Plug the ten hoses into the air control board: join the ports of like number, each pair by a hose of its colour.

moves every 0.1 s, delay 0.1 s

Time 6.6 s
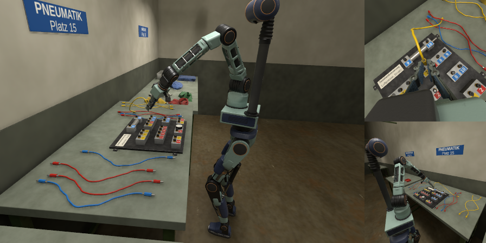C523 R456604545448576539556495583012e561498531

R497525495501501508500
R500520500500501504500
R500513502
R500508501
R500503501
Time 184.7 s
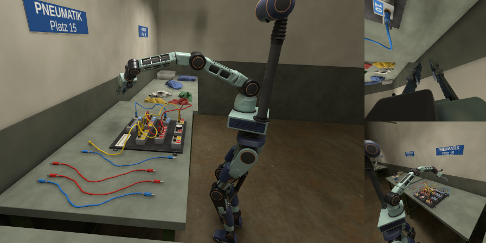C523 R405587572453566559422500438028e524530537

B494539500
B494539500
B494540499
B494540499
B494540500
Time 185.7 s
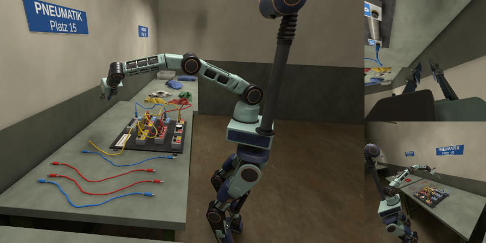C523 R394587530453566559422500438028e514530496

B494534500
B495532500
B495531500
B495530500
B496529500
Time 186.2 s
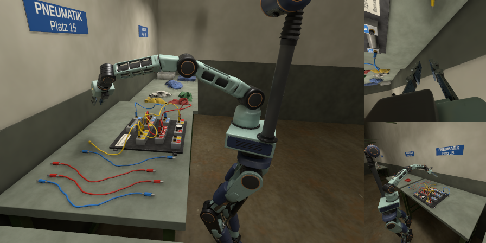C523 R390587514453566559422500438028e510530481

B496527500
B496524500
B496522500
B497520500
B498518500
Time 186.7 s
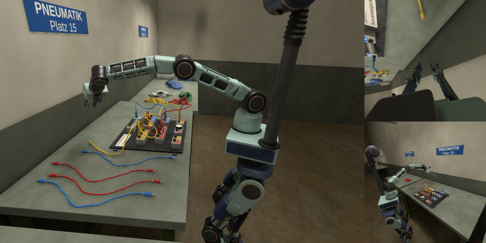C523 R387587500453566559422500438028e506530465

B498516500
B498514500
R500500500 B498511500
B499508500
B499506500
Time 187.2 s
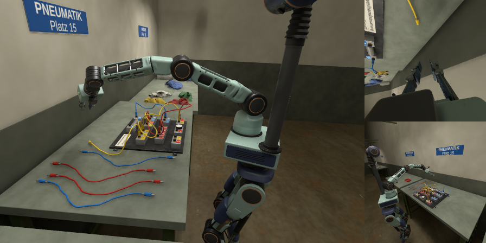C523 R385587493453566559422500438028e504530459

hold
hold
hold
hold
hold
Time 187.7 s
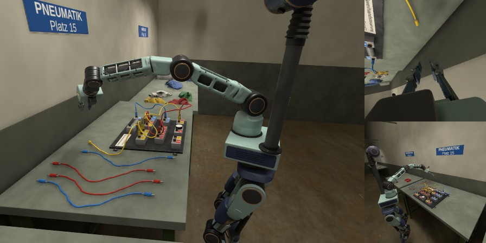C523 R385587492453566559422500438028e504530458

R500507500
R500515499
R501529498
R501539497
R502550497
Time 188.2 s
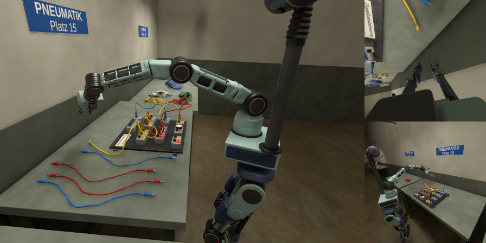C523 R385599491453566559422500438028e503534456

R501555497
R501554496
R501546497
R501533499500500500500
R501524500
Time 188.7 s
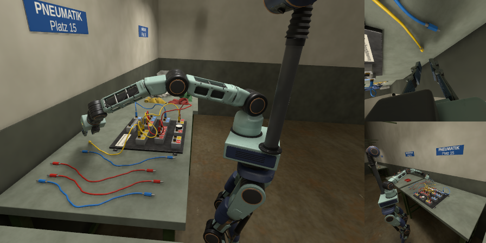C523 R385623490454566559421500438028e500544454

R500515499
R500507499
hold
hold
hold
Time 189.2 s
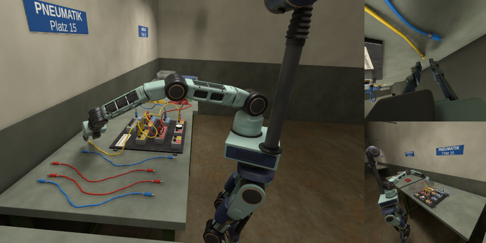C523 R385629490454566559421500438028e499549453

hold
hold
R500500501
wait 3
R498502504
R495505509499501499500
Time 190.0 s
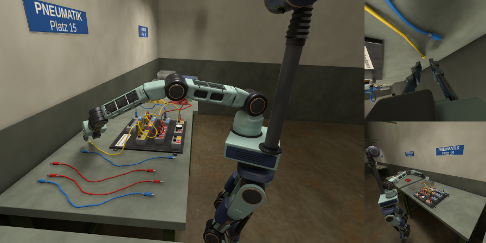C523 R385629491454566559421500438028e499549454

R492509514
R490511515499501499500
R494513510
R498514504
R500510500
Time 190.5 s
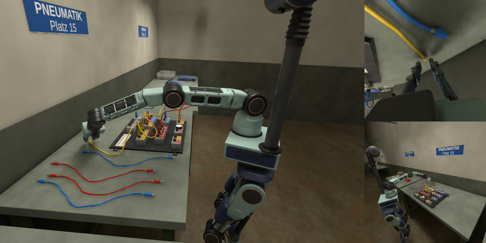C523 R382635496456568559420500440028e496560459

R500507499
R500503499
hold
hold
hold
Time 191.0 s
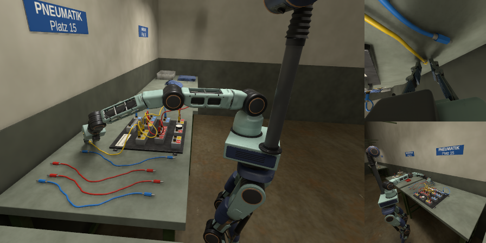C523 R382637496456568559420500439028e496561459

R500500500500500500472
hold
hold
hold
hold
hold
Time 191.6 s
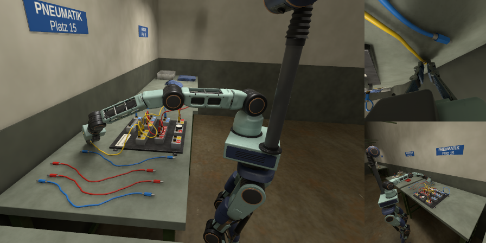C523 R382637496456568559420500439011e496561459

hold
hold
hold
hold
R500493500
R501484500498501500500
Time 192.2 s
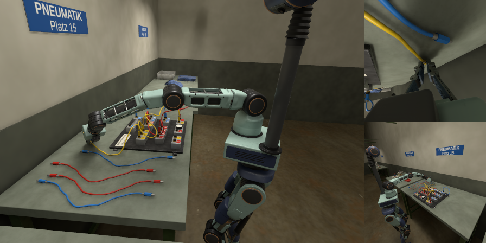C523 R382637496456568559420500439010e496561459

R505472500495502500500
R510463502492503500500
R518454503489504501500
R526450503486505500500
R532449504484506500500
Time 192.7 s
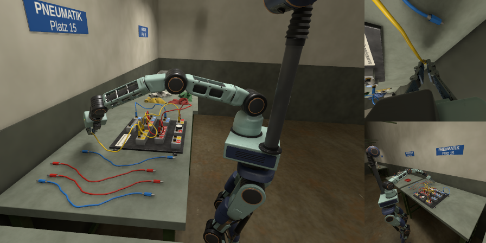C523 R388618497456574551418490444010e502533463

R537450505483507499500
R540456504483507499500
R542460504483508498500
R547469505483508498500
R552479506483508497500
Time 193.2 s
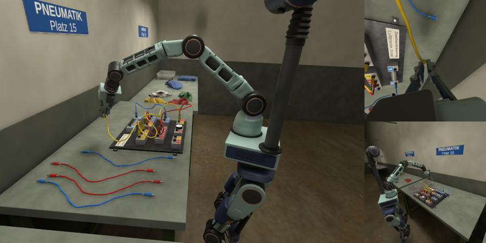C523 R409593498461587531412474460010e522503475

R558490506483508497500
R561496506483508496500
R562500506483508496500
R561500506483508495500
R562500506484508495500
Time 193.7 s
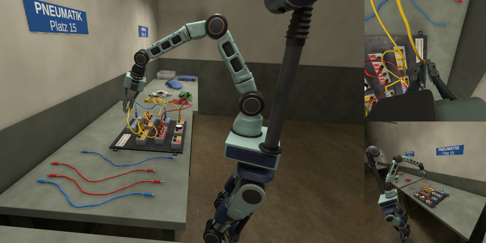C523 R442589501467594508407468483010e547487485

R562500506484508495500
R562500506484508494500
R562500506484508493500
R562500506484508493500
R560499506484508493500
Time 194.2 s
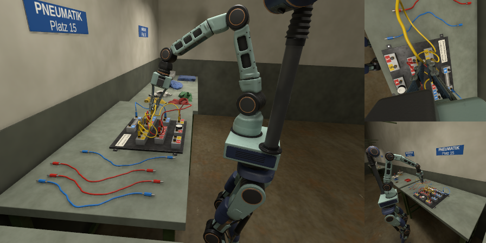C523 R472589503473595488404473504010e564480485

R554503505484508492500
R546511505484508492500
R532524504485507491500
R520536504486507492500
R508542503489506493500e471515533
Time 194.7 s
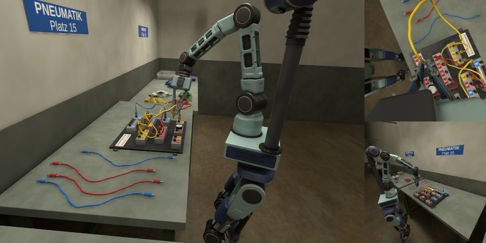C523 R500596505482590461404491526010e567481491

R502541502492504495500
R500532501496502497500
R500521501
R501512500
R500507499500500500500
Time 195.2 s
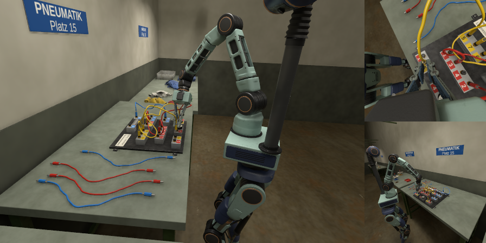C523 R501613506485587453405501532010e557487502

hold
hold
hold
hold
hold
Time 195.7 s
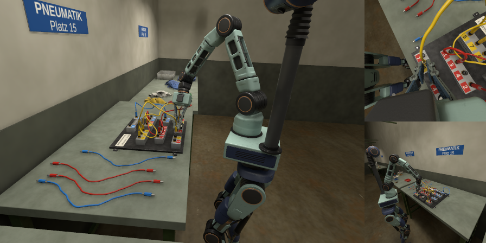C523 R501614505485587452405501532010e557488503

R499504505
R498507508499500500500
R498508506
R499507502
R500507500
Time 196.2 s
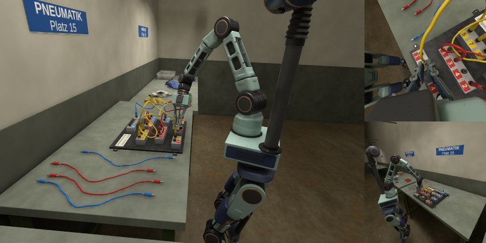C523 R500617508485586451405501532010e555490506

R501507500
R500506500
R500504500
R500504500501500499500
R500505500
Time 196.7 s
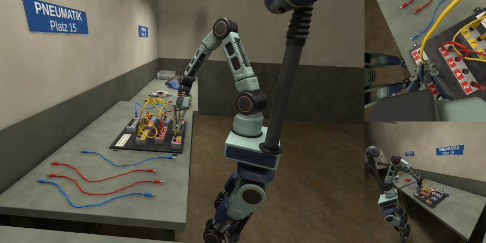C523 R500619508484586452405501532010e554491508

hold
hold
hold
hold
R500509500501500500500
R500515500
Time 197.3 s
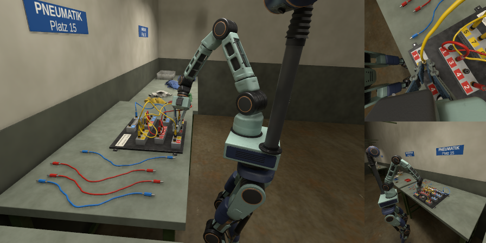C523 R500620508485586452405501532010e553491508

R500517500502500499500
R500519499
R500518499
R500519499
R500520499
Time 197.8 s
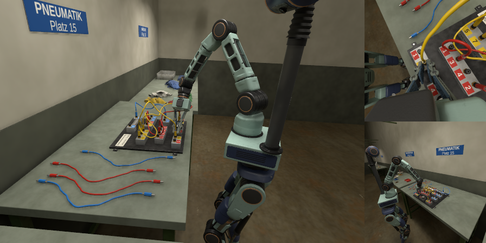C523 R500622508484586451405500532010e553492510

R500519499
R498501501500500500500
hold
hold
hold
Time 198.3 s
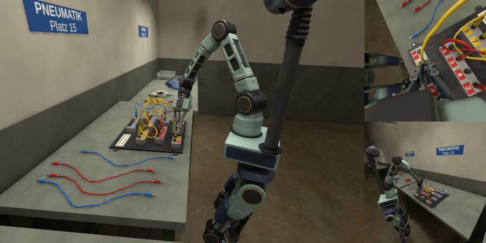C523 R500622508484585451405501532010e553493510

hold
R498501501501500500517
hold
hold
hold
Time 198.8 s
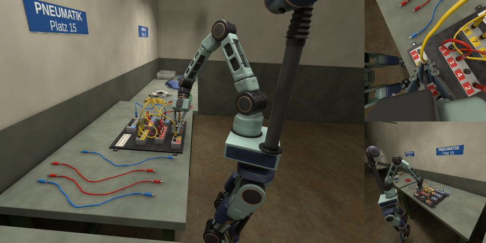C523 R500622508484586451405501532017e553493510

R500500499
hold
hold
hold
R501494503
